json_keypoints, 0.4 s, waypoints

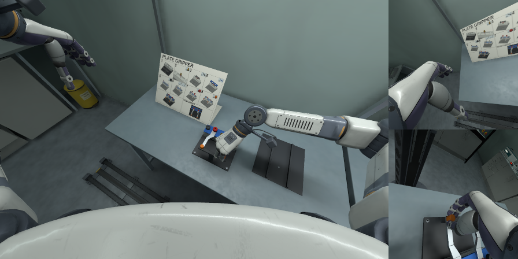R 358 -127 94, 0 0 -100, -53 85 0, 9, tips 14 35 124, 24 58 125, 6 59 126, -10 43 56, -22 41 51. L 472 337 413, 0 0 -100, -100 0 0, 96, tips 15 12 123, 21 -106 124, 4 -106 125, -13 -107 122, -28 -104 102. Camera 122 1 627, 58 1 -82, 1 -100 0
{"right": {"points": [357.5, -126.5, 214.3, 365.7, -138.9, 94.3, 350.4, -114.4, 94.2], "thumb": [13.9, 34.6, 124.2], "index": [23.8, 58.2, 125.4], "middle": [5.7, 58.9, 125.9], "ring": [-10.3, 42.7, 55.7], "little": [-21.9, 41.4, 50.6]}, "left": {"points": [472.1, 336.7, 532.9, 414.1, 336.6, 412.9, 530.1, 336.7, 412.9], "thumb": [15.0, 12.0, 123.1], "index": [21.1, -105.7, 124.2], "middle": [4.0, -106.2, 125.3], "ring": [-12.6, -106.9, 121.5], "little": [-28.1, -104.4, 102.2]}}

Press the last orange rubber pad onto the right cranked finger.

{"right": {"points": [357.2, -127.1, 210.4, 363.0, -135.7, 90.4, 352.4, -118.8, 90.4], "thumb": [16.9, 59.1, 114.2], "index": [21.8, 45.2, 120.4], "middle": [5.7, 45.9, 119.9], "ring": [-10.6, 42.2, 56.1], "little": [-21.5, 41.4, 50.6]}, "left": {"points": [472.3, 336.7, 532.8, 414.3, 336.6, 412.8, 530.3, 336.7, 412.8]}}
